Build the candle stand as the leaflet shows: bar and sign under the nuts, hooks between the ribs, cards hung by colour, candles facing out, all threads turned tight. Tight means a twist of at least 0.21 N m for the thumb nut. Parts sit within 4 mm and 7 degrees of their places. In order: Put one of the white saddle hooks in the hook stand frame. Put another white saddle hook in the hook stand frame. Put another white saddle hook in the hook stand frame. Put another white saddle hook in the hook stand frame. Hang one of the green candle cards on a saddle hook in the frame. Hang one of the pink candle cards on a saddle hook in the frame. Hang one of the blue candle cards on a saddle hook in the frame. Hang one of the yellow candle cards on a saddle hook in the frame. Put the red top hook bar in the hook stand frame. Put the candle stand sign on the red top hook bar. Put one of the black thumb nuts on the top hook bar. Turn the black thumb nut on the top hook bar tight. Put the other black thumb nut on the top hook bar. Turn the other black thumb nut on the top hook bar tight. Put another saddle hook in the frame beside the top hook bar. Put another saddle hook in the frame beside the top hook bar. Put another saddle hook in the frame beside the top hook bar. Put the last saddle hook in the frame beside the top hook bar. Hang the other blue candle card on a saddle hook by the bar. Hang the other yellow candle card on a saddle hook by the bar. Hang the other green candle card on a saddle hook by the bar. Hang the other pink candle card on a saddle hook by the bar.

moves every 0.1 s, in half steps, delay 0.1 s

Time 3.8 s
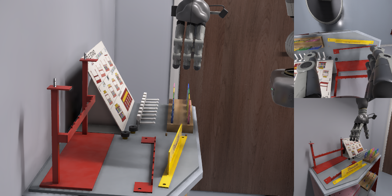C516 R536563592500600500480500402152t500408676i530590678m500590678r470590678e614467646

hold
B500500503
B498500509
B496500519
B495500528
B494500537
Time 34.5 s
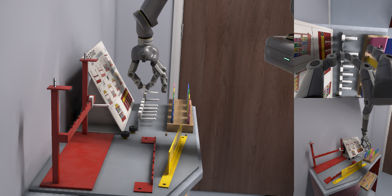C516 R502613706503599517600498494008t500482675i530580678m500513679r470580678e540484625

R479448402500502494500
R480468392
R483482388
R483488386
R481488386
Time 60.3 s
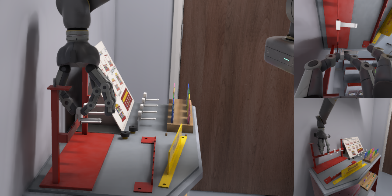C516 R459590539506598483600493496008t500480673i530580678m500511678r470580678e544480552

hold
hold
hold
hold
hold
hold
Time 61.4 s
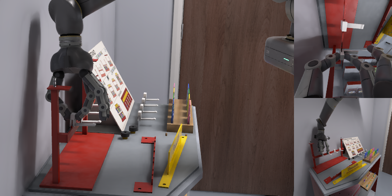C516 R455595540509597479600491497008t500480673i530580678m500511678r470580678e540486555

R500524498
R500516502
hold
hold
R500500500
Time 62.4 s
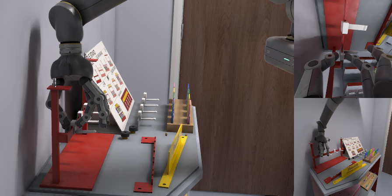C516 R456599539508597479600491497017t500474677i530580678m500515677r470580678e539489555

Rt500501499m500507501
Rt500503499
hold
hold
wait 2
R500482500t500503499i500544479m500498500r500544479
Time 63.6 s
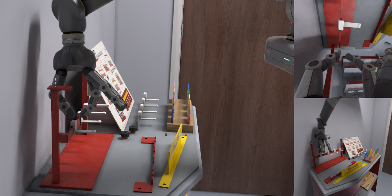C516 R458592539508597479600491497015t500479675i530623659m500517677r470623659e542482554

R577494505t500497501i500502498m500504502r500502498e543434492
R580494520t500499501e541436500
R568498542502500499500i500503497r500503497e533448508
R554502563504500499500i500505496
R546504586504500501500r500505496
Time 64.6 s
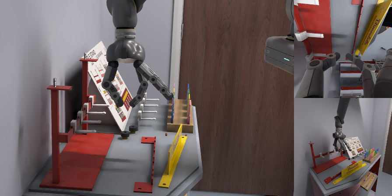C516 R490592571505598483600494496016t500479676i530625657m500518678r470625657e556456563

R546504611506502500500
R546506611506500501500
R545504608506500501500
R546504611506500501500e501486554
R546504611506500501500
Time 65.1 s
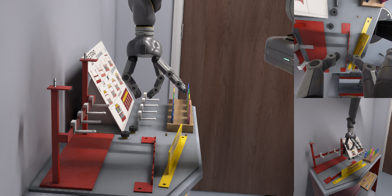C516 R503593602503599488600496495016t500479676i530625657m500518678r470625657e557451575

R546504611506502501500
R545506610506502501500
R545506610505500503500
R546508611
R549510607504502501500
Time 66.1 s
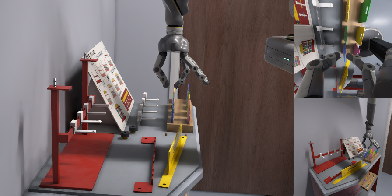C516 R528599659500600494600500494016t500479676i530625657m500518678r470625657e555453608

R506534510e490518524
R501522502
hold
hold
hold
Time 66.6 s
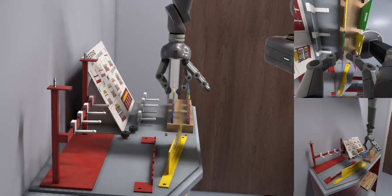C516 R529606663500600494600500494016t500479676i530625657m500518678r470625657e553457613

hold
hold
R502516500
R502532499
R500536500
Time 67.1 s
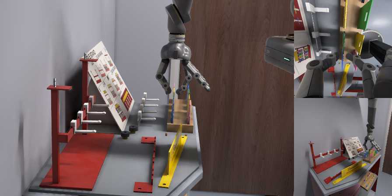C516 R529606663500600495600500494016t500479676i530625657m500518678r470625657e553457614

R500530500
R502518499
hold
R500500500
hold
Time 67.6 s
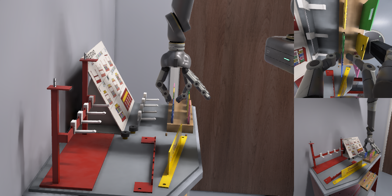C516 R530613663500600495600500494016t500479676i530625657m500519678r470625657e550461616

Rt500504500m500496500
Rt500505500
Rt500505500m500495500
Rt500505500m500495500
Rt500505500m500495500
Rt500505500m500495500
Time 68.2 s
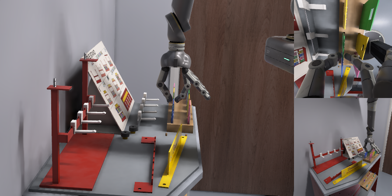C516 R530613663500600495600500494005t500485676i530625657m500513678r470625657e550461616

Rt500505500m500495500
Rt500501499m500498499
Rt500504498i500496503m500492496r500497503
Rt500507496i500493506m500487493r500493506
R500496500t500509496i500493506m500486494r500493506
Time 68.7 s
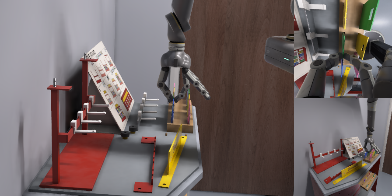C516 R530613663500600495600500494000t500488676i530622659m500510678r470624658e550461616

R500480500t500509496i500492506r500492506
R500464500i500492506r500492506
R500454500i500492506r500492506
R500458500i500492505r500492505
R500474500i500492505r500492505
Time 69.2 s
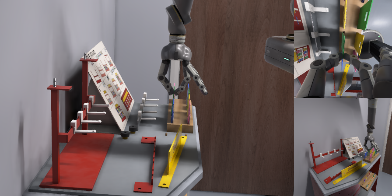C516 R530605663500600495600500494000t500488675i530611668m500509677r470612668e553457613

Ri500492505r500493504
Ri500492505r500492504
hold
R500496500i500496502r500494503
R498482500r500494503
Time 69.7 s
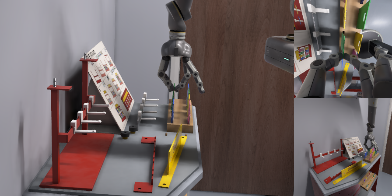C516 R530603663500600495600500494000t500488675i530600674m500509677r470600674e554455612

R496462499
R491438494i500499500
R487420484
R480422464500500502500i500498501
R475438442501500504500i500497501r500499500
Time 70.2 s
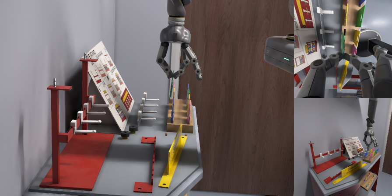C516 R527588660499600495600501494000t500488675i530598675m500509677r470595676e560448606

R474466423501500504500
R473490409501502504500e526478455
R468504397501502504500e521484458
R467510393499500506500e516490454
R468512389498500508500e512492452
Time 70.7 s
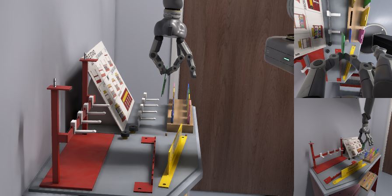C516 R519582636494600496600505493000t500488675i530595676m500509677r470594676e568440592

R469512387500500506500e512494452
R468512389500500506500
R468512389500502508500
R468512389500502508500
R470510389500500508500
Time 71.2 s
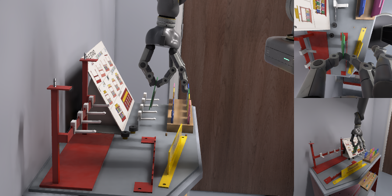C516 R510586605487599496599512491000t500488675i530595676m500509677r470594676e571439578

R468510389500500508500
R468512389500500506500
R468514389500500506500
R466512390500502508500
R464514396
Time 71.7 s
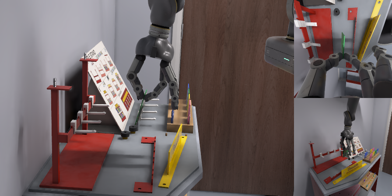C516 R502589577482598497598518491000t500488675i530595676m500509677r470594676e573443562

R461518401499500506500
R455522406499500506500
R454524414499500504500e494548435
R450524421499500504500e492556432
R446526427e492562432
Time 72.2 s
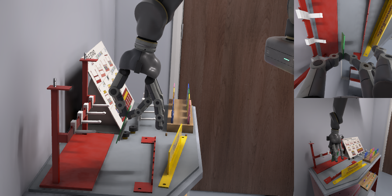C516 R490595548477597497597522490000t500488675i530595676m500509677r470594676e572453543

R447528433
R449530440
R455524456e488554464
R468516469e498544467
R485506484
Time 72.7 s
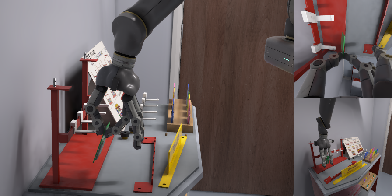C516 R476602532477597497597523490000t500488675i530595676m500509677r470594676e568471528

hold
R500498502500500502500
R500500502
hold
hold
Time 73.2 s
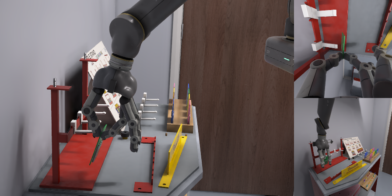C516 R475603530476597497597524490000t500488675i530595676m500509677r470594676e568474526

hold
hold
hold
R492498500505500505500
R481496501508500510500e515520475
R475498500506500510500e511528474
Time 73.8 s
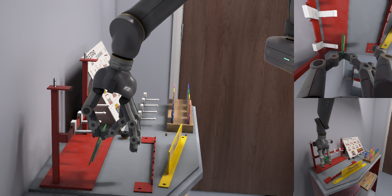C516 R474603531474597499596525490000t500488675i530595676m500509677r470594676e569474525

R470500503e498526485
R468500504
R470502505
R473502501
R479504501
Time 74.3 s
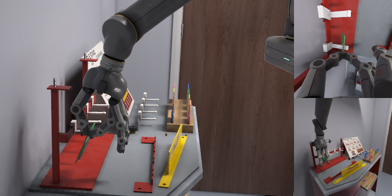C516 R466603531471596501595529491000t500488675i530595676m500509677r470594676e568481522

R487502501500500502500
hold
hold
R500500500
Rt500506498m500490496
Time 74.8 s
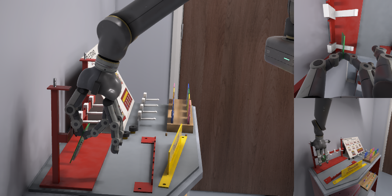C516 R463603531470595501595530491000t500488675i530595676m500509677r470594676e566483522

Rt500502499m500497499
R502500500501500502500t500499500m500501500
R502500500501500504500t500498500m500502500
R502500499500500506500t500497500m500503500
R500500500t500496500m500504500
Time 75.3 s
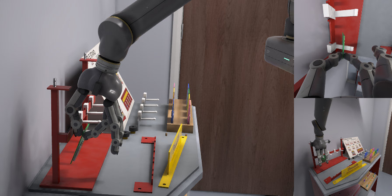C516 R463603531468595501594532491001t500487676i530595676m500511678r470594676e567482522

Rt500493500i500514492m500507500r500514493
Ri500517491r500517491
Rt500496500i500517490r500517490
Ri500515490r500516489
Rt500498500i500513490r500514490
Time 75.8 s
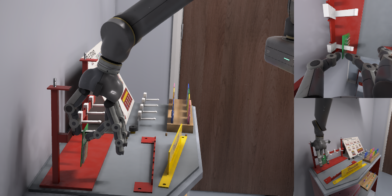C516 R463603531467594501594533491013t500481675i530608669m500517678r470607670e567482522

Ri500511492r500511492
Rt500497501r500506495
hold
R500490500i500501499
R500474500500500502500t500497501r500502498
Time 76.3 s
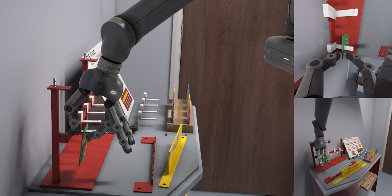C516 R463603531467594501594533491015t500480675i530624657m500518678r470623658e567482522

R502462500501500504500
R510462500501500504500t500499500
R525466498t500501500
R542472496500500502500
R555476503
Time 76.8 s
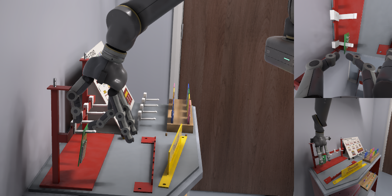C516 R465595531464593502593536491017t500478676i530625657m500518678r470623659e573475522

R560480515500500498500
R554486532
R539492551501500496500
R531498574502500492500
R528502594502500492500
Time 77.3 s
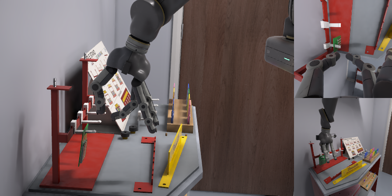C516 R479590536464593501593536492016t500479676i530625657m500518678r470623659e581463525

R529504606502500492500
R531504613502500490500
R533504614502500490500
R532504611502500492500
R532504611502500492500
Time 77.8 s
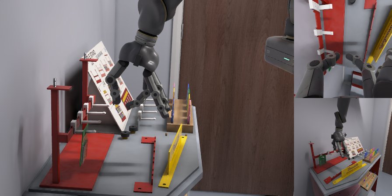C516 R489591567472596503596529493016t500479676i530625657m500518678r470623659e574454540

R531502613502500490500
R531502613502500490500
R532504611502500492500e473490565
R532504611502500492500e473492565
R533502614502500492500
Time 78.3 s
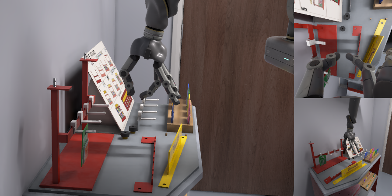C516 R498592598479598505597522494016t500479676i530625657m500518678r470623659e566450557

R532504611502502492500
R532504611502502492500
R532504611502500490500
R532504611502500490500
R532502611502500492500
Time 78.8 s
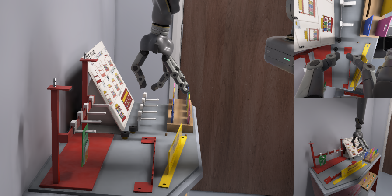C516 R507593629486599506599514494016t500479676i530625657m500518678r470623659e558451574

R531502613502500492500
R531502613502500492500
R532504611502500492500
R532504611502500492500
R532504611502500492500
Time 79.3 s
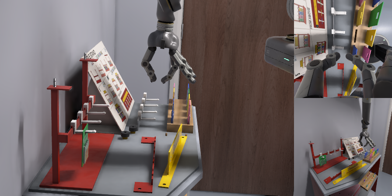C516 R516594660494600507600506494016t500479676i530625657m500518678r470623659e550456591

R534504612503502495500
R536508610503502495500
R538512602
R541516593500500498500
R536520577
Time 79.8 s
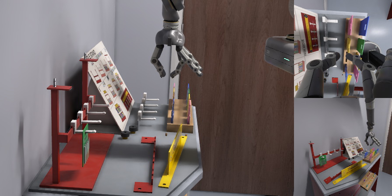C516 R525595688500600508600501493016t500479676i530625657m500518678r470623659e546465610

R529526557
R518530535
R508534516
R503528505
R500512500
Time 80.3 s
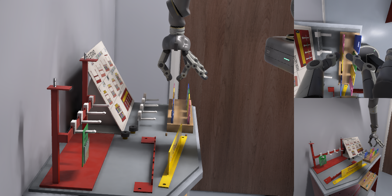C516 R532604705501600508600500494016t500479676i530625657m500518678r470623659e545472624

hold
hold
hold
hold
R502516500
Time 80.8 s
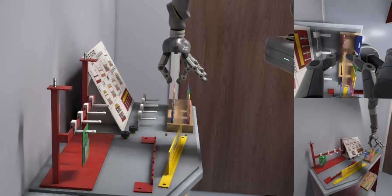C516 R532605705500600509600500494016t500479676i530625657m500518678r470623659e545473624

R502532499
R502536500
R500532502
R500520498
hold
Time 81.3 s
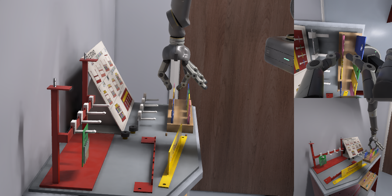C516 R533613705501600509600500493016t500479676i530625657m500518678r470623659e544477626

hold
hold
Rt500505500m500496500r500502498
Rm500495500
Rt500505500
Rt500505500m500495500
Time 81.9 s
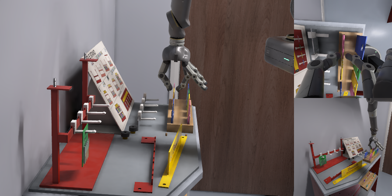C516 R533613705500600509600500494013t500481676i530625657m500517678r470622659e543478626

Rt500505500m500495500
Rt500505500m500495500
R500496500t500505500m500495500
R500480500t500502499i500499501m500496498r500502498
R500464500t500505497i500494505m500491495r500499500
